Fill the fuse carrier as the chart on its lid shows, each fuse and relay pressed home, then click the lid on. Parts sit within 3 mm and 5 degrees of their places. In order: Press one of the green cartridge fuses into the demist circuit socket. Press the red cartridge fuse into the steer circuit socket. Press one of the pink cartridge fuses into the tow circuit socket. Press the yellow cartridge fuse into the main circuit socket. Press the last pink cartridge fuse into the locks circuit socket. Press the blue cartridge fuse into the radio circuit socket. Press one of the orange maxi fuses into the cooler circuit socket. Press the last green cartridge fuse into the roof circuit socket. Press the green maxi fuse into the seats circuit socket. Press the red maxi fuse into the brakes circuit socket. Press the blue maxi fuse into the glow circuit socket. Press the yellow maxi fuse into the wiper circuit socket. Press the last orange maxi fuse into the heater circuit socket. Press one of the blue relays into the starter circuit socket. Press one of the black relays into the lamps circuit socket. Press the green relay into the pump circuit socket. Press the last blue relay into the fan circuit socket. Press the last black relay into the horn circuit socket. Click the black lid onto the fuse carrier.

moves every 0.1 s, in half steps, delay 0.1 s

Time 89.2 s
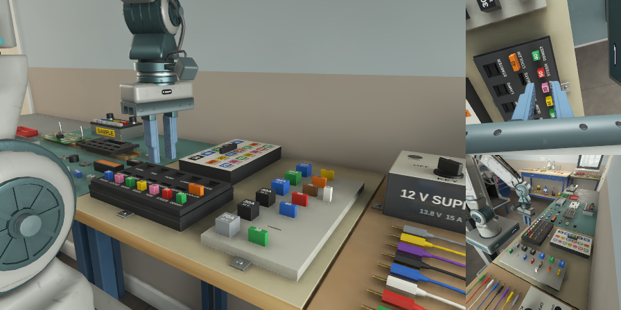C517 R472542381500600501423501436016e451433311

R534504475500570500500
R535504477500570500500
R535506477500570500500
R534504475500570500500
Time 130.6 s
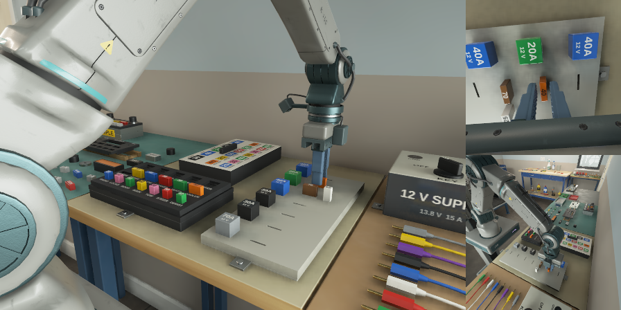C517 R546562407500600500556500583017e499458349

hold
hold
R500500500500500500482
R500502500
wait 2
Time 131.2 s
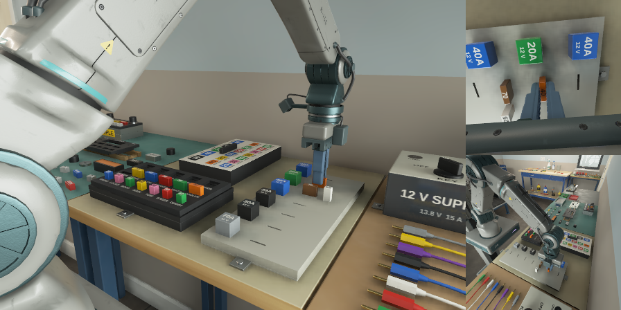C517 R546562407500600500556500583007e499458349

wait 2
R498470501
R493438500
R470412501
R445414502
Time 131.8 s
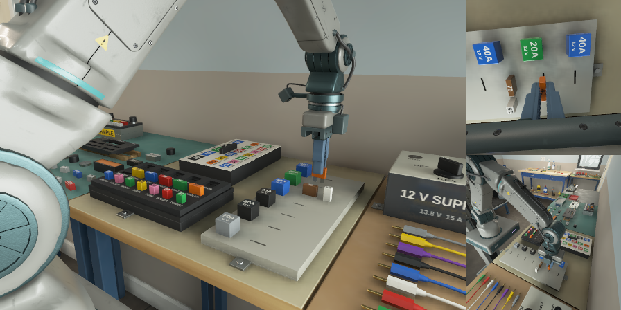C517 R544552407500600501556499583007e494454346

R422426506e446456472
R406440507e446460472
R399452506
R395460507
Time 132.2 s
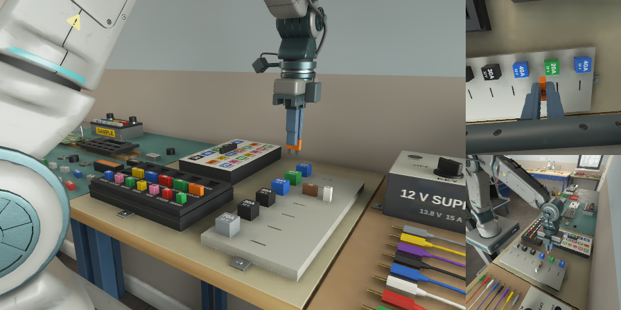C517 R526540409501600501556499583007e483446341

R393466508
R392472506
R392476506
R390480507
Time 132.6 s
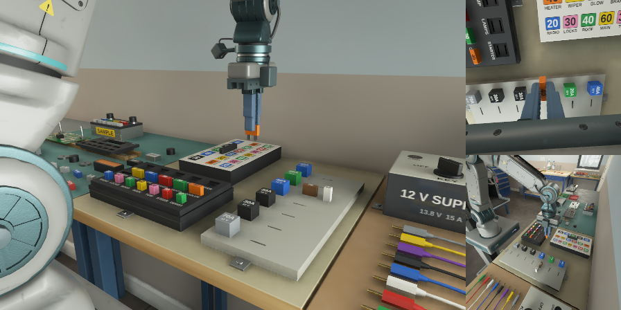C517 R505534410501600501556499583007e472440336

R388484508
R388488508
R387494506
R387498506
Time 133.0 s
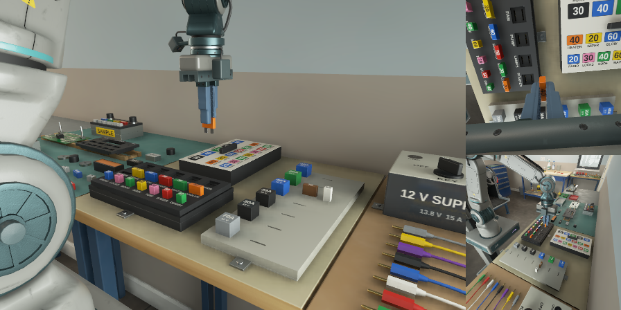C517 R482531412500600500556499583007e463438333

R388502508
R388506508
R390514507
R392524506
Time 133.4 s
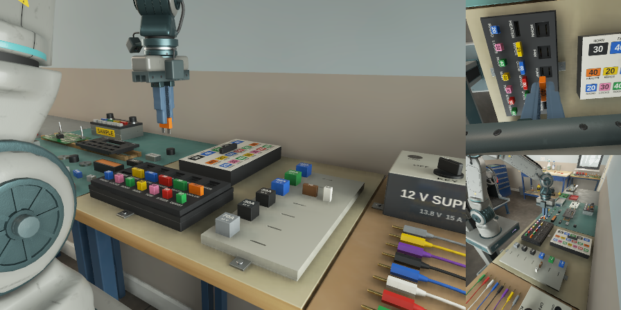C517 R460532413500600500556499583007e458437333

R401542505
R414558507
R444572503
R473578502e509518546
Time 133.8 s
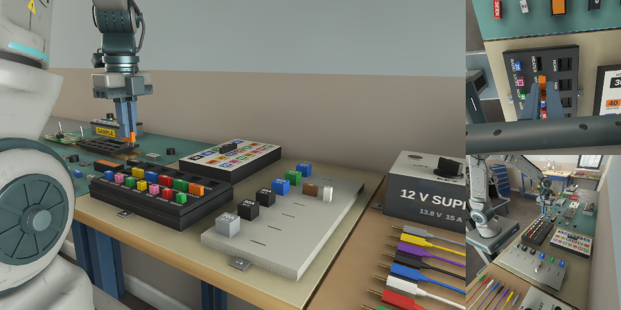C517 R442543415500600500556500583007e456439340

R495564499
R500544500
R500522500
R500510500
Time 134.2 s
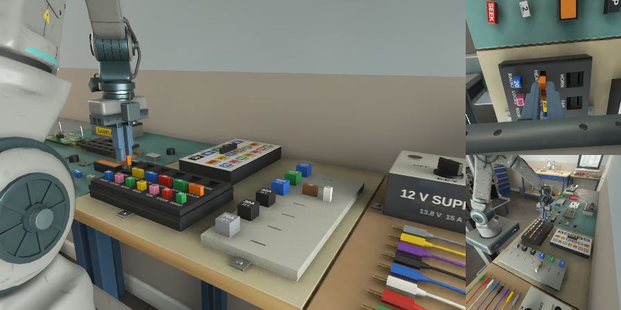C517 R442553415500600500556500583007e457442346

hold
hold
R502506499
R502512499
R500516500
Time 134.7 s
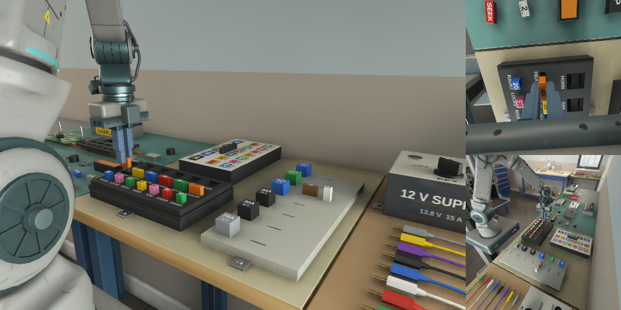C517 R442554415500600500556500583007e458442347

R500512500
R500510500
hold
R500506500
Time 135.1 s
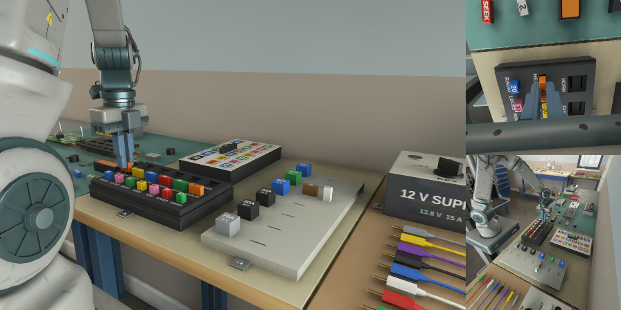C517 R442556415500600501556499583007e458443348

hold
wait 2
R500512500
R500520500
R502524499
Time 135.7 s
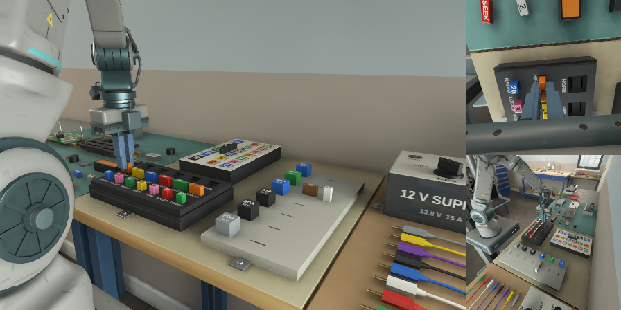C517 R442557415500600501556499583007e458443349

R502526499
R502530499
R502532499
R502532499498500501500
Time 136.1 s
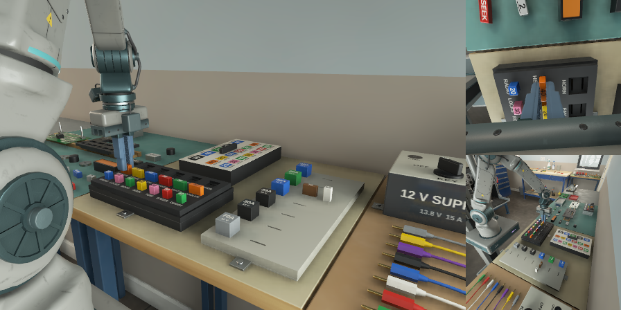C517 R442559415500600501556499583008e458444350

hold
hold
R501514497
R499506498500500500500
R499500498
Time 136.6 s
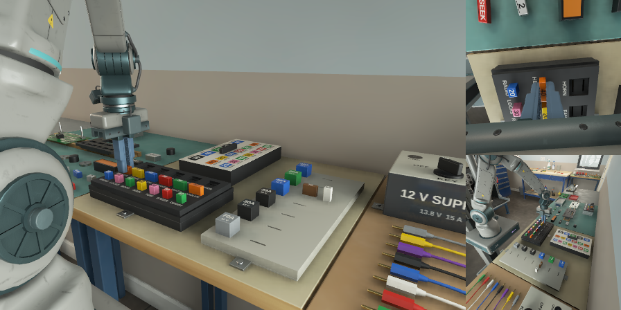C517 R442559415500600501556499583007e458444349

R500498500
hold
hold
R502498499500500500510
R502498499500500500507
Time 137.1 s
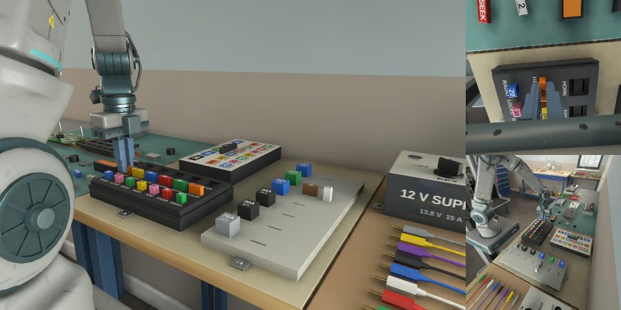C517 R442559415500600501556499583007e458443349

hold
hold
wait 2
R502468499
R508438498
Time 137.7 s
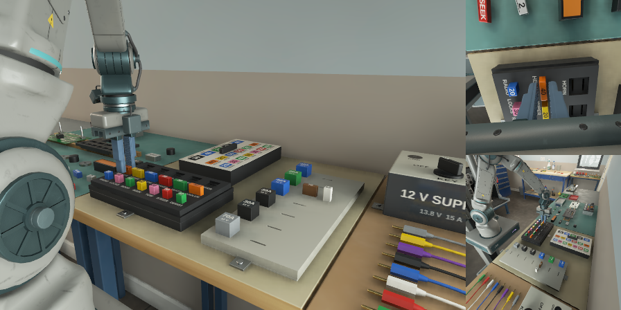C517 R442558415500600501556499583014e457443348

R538428494
R570444489
R594464486
R601480482
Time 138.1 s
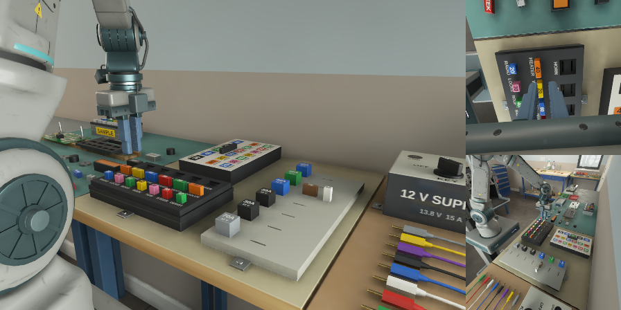C517 R451546413500600501556499583014e459439339

R604492480
R605498482500500500521
R607502481
R605508482
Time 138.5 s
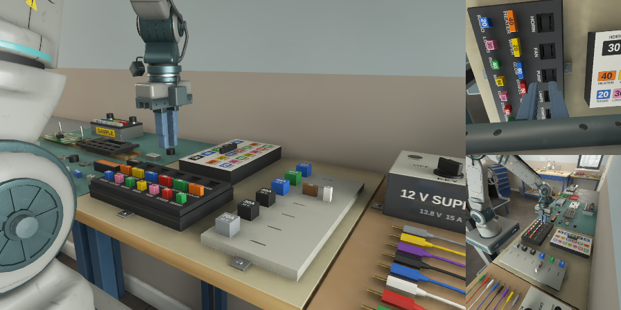C517 R472544409500600501556499583034e463438335

R605512482
R605514482
R605514482499500498500e544512507
R604518483
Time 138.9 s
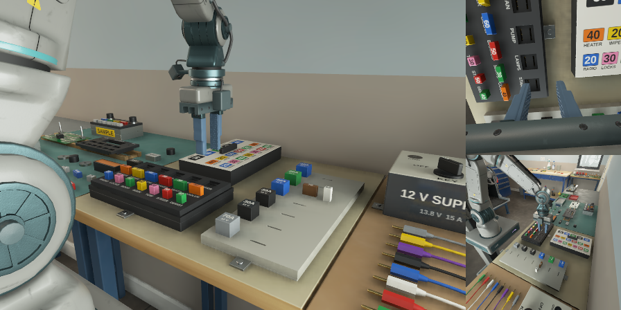C517 R493546405500600501556499583035e470440336

R604522483
R601526482
R593528484
R581530487
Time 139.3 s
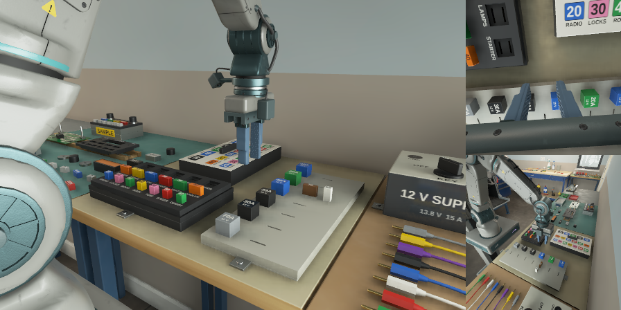C517 R514551402500600500556499583035e480443338

R557530490
R534524494
R514516496
hold
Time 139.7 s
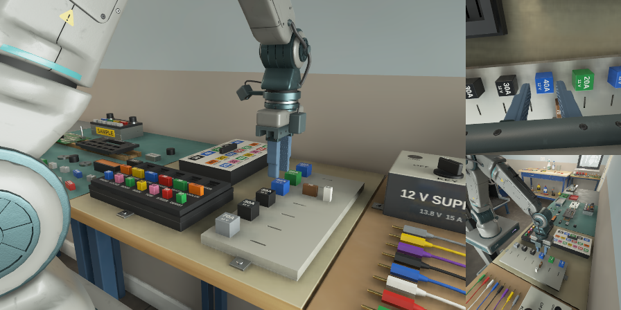C517 R524556400500600500556499583035e485446340

hold
hold
R500514500
R500528500
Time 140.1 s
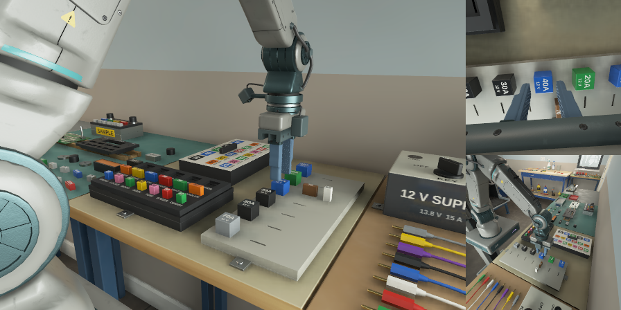C517 R524557400501600501556499583035e485447341

R500530500
R500520500
R500510500
hold
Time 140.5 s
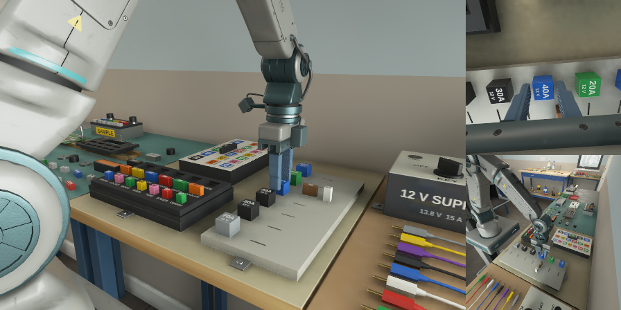C517 R524562400501600500556499583035e487448342

hold
hold
R500500500498500501464
hold
hold
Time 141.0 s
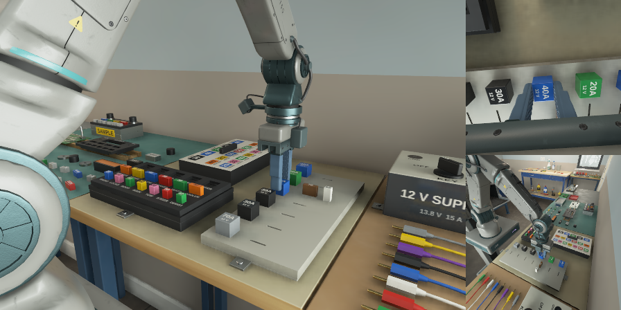C517 R524562400500600500556500583026e487448343

hold
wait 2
R500470500
R495438499
R477414500
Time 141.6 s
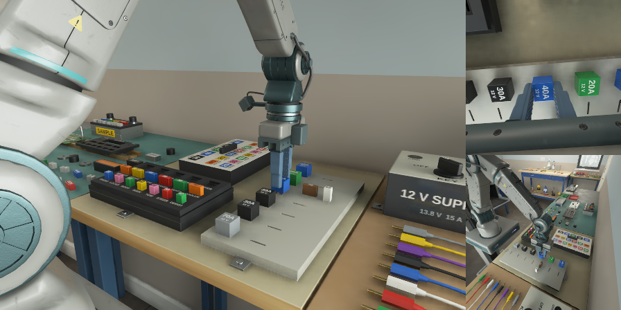C517 R524556400500600500556500583026e485446341

R452416498
R427436499
R409462496500500500500
R399492495
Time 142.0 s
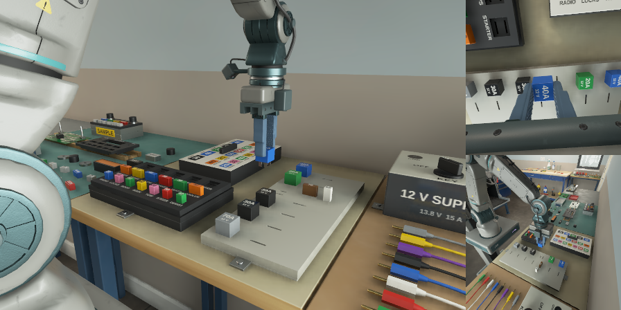C517 R511543399501600500556500583026e474440334

R399512495
R409530496
R424538496
R450540497
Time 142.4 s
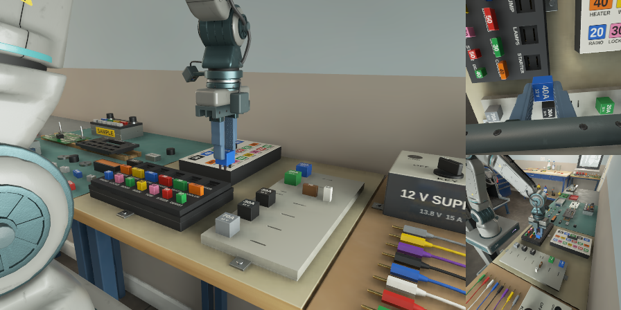C517 R493548399501600500556500583026e467438332

R473532497e508504509
R491520501
hold
R500502500
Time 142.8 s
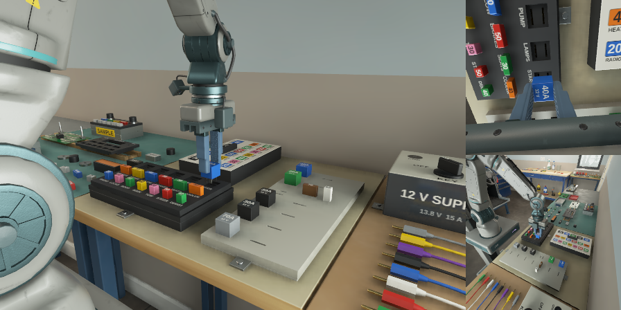C517 R489553399500600500556500583026e468439334

hold
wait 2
R500504500
R500510500
R500514500
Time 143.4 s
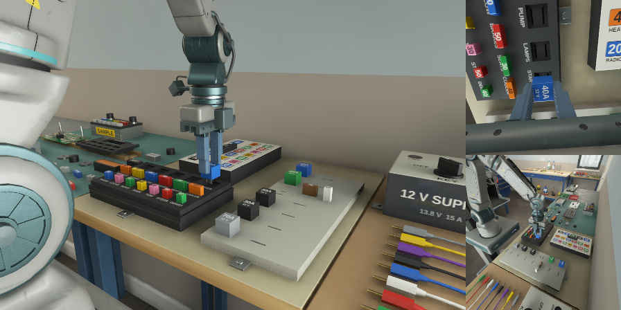C517 R489553399500600500556500583026e469439334

R500514500
R500510500
R500506500
R500504500
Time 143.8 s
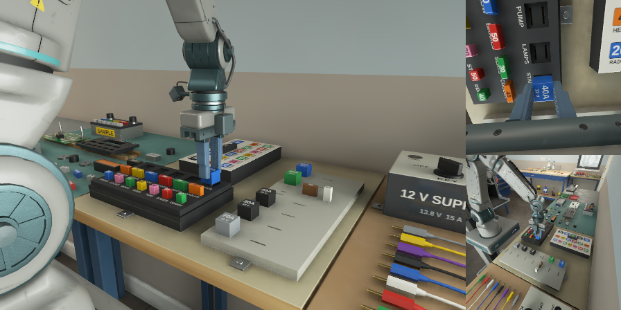C517 R489556399500600500556500583026e469440335

hold
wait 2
R502512499
R502522499
R502528499
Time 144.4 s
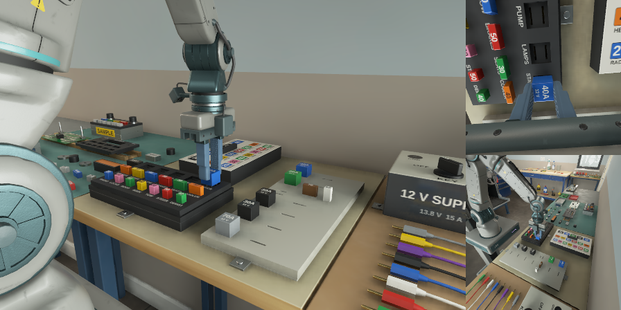C517 R489557399500600500556500583026e470440336

R502530499
R502532499
R500530500
hold
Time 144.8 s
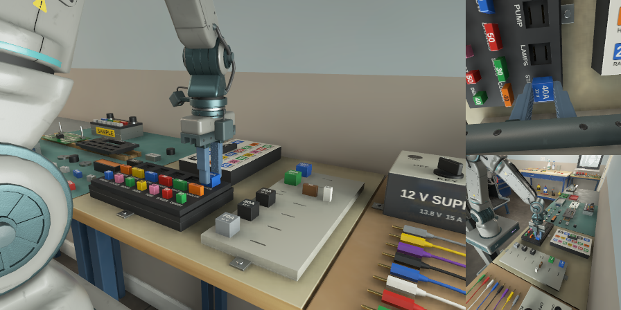C517 R489558399500600500556499583026e470440337

hold
R500516500
R500504500500500500500
R500500500
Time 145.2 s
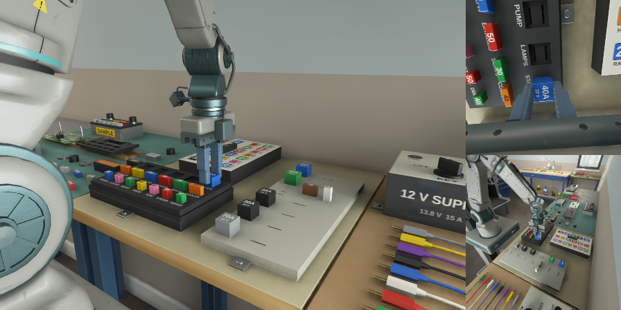C517 R489558399501600500556499583026e470440337

R500496500
hold
hold
R500496500500500500510
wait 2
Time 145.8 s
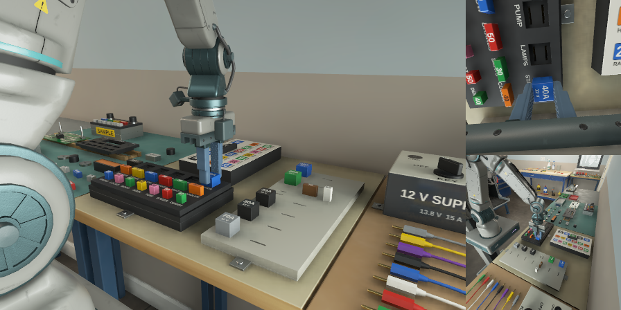C517 R489558399501600500556499583036e470440336

hold
R500502500
hold
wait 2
R505468497
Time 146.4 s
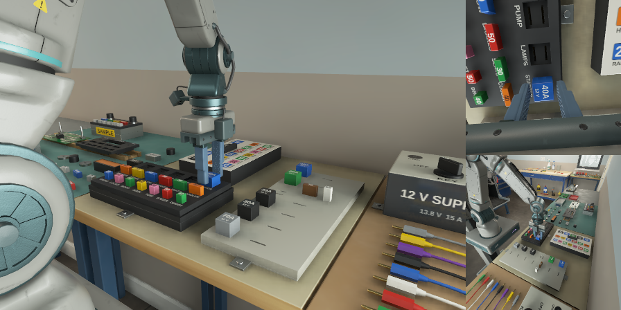C517 R489558399501600500556499583036e470440336

R513438495
R539428484
R567448472
R587484462
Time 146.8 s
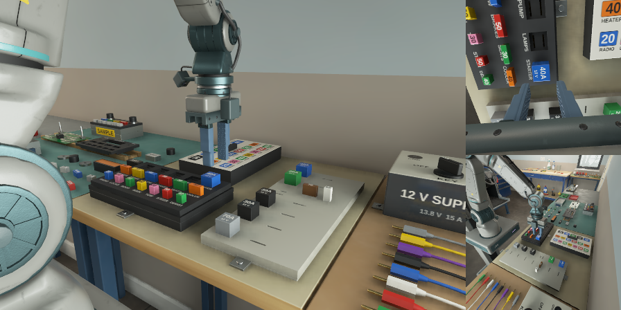C517 R496546396501600501556499583036e467437329

R590514460
R582540466
R567550472
R543546482
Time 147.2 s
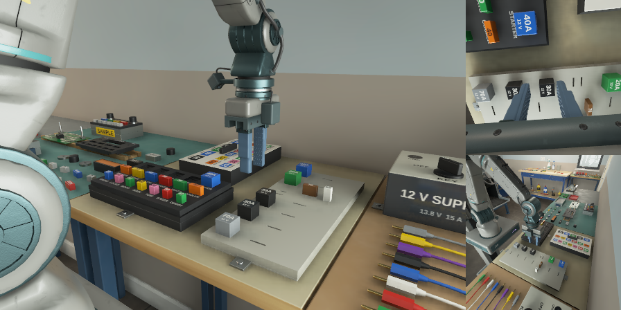C517 R512552389500600500556499583036e474439331

R523534488
R510520497
hold
hold
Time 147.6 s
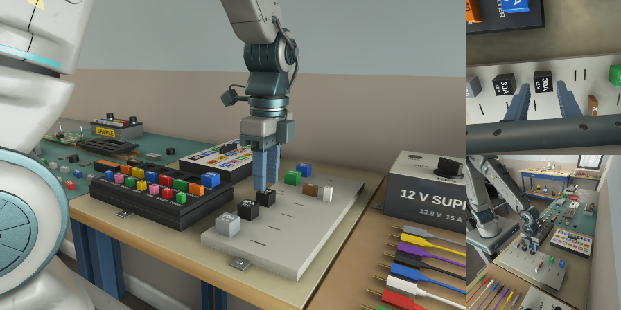C517 R516557387501600500556499583036e477441333

hold
R500514500
R500528500
R500530500
R499520498
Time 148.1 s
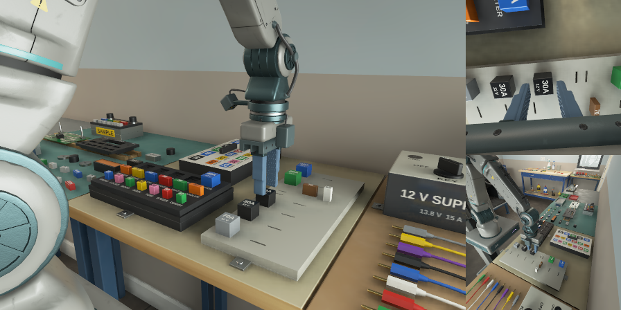C517 R516560387501600500556499583036e479442334

R499510498
hold
hold
hold
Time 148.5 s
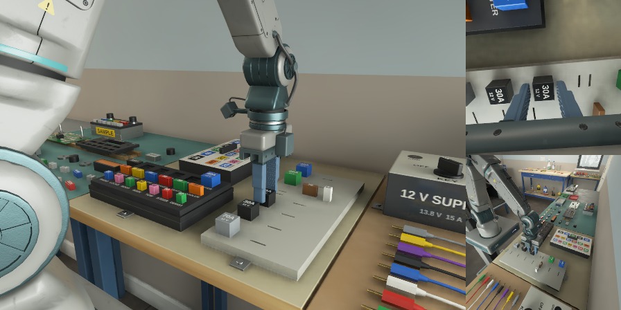C517 R516562387501600500556499583036e479442335

R500500500500500500463
hold
R500502500
hold
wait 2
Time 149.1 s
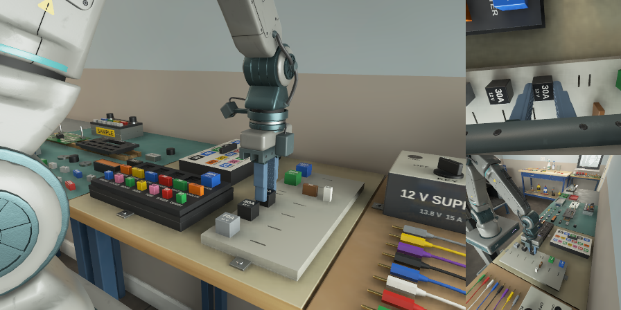C517 R516562387501600500556499583026e480442335

R498468501
R495436503
R480408509500500500500
R462408518
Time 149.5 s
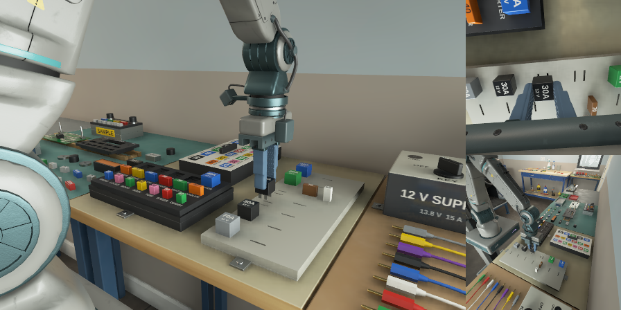C517 R514551388501600501556499583026e474439331

R439418531
R423434539
R412456543
R405480547
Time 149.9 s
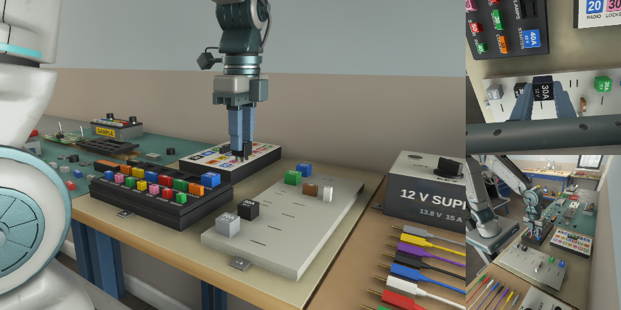C517 R500538395501600500556500583026e465436326

R405510547
R412534543501500502500e505508527
R433558533
R457568521
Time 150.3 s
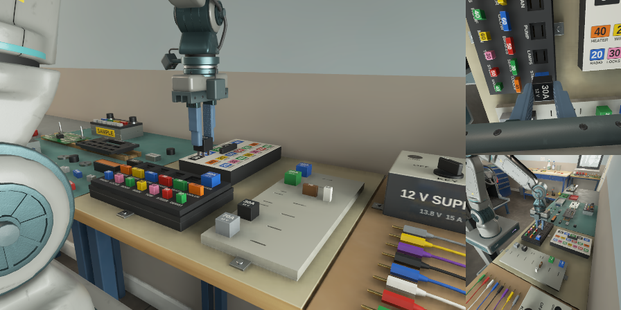C517 R483543403500600500556500583026e465437331

R475560513
R490542506
R497522499
R501510497
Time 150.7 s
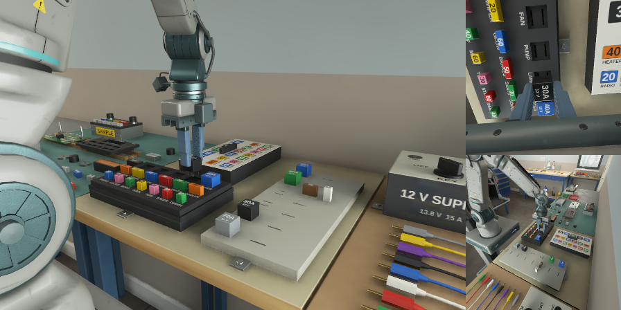C517 R479552405500600500556500583026e467440337

hold
hold
hold
R501506502
R501512502
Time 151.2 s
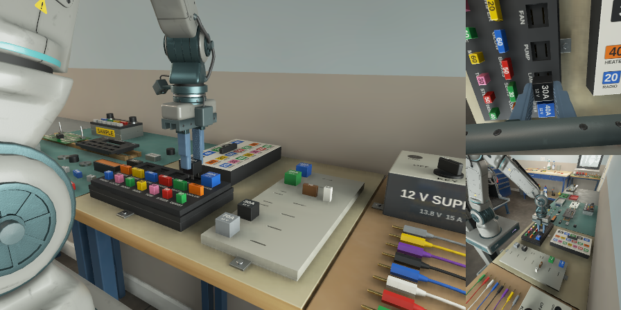C517 R479553405500600501556500583026e467440337

R500516500
R499514498
R499510498
R500506500
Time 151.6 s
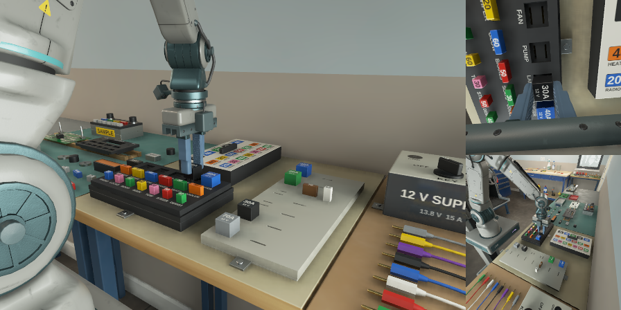C517 R479556405500600501556500583026e468440339

R500506500
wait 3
R500514500
R500524500
R500530500
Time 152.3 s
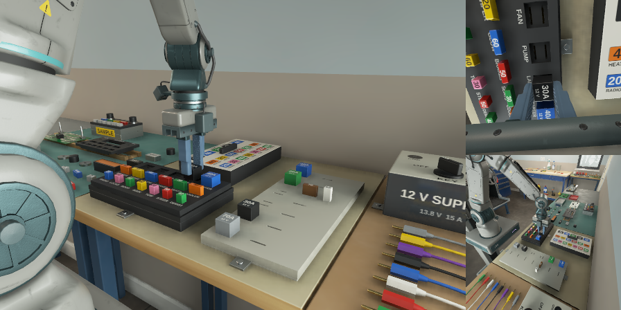C517 R479557405500600501556499583026e468441340

R500534500
R500536500
R500532500
hold
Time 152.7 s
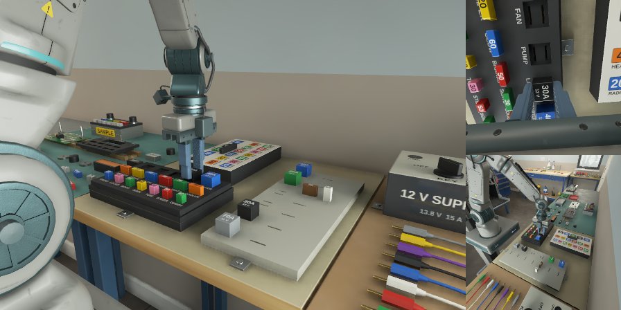C517 R479558405500600501556499583026e469441341

hold
R500518500
R500506500
R500500500500500500500
R500498500
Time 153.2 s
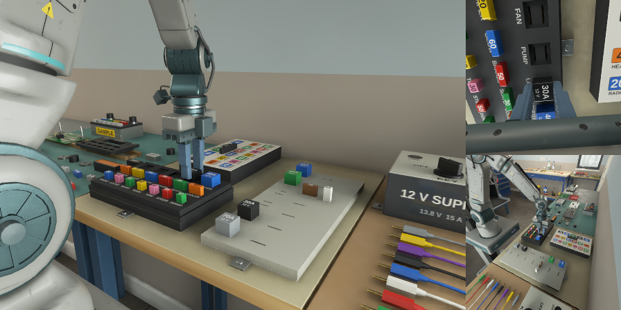C517 R479558405500600501556499583026e468441340

R500496500
hold
hold
R500498500500500500510
hold
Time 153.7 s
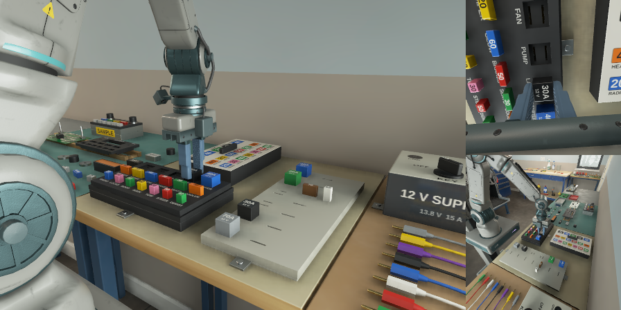C517 R479558405500600501556499583037e468441340

hold
hold
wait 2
R503468501
R513436502
